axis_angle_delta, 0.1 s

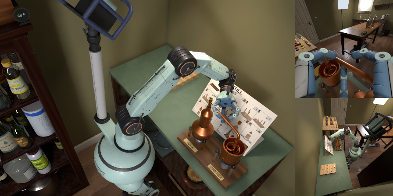R 337 -277 1203, -73 -66 -17, -50 69 -53, 42, tips 0 -29 132, 25 14 133, -26 14 133. Base. Camera -357 -644 2157, 38 54 -75, 82 -57 0

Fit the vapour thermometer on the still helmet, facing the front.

position: 1.8 0.1 0.0; gripper: 4.2; thumb: 0.0 0.0 0.0; index: 0.0 0.0 0.0; middle: 0.0 0.0 0.0
base: 0.0 0.0 0.0
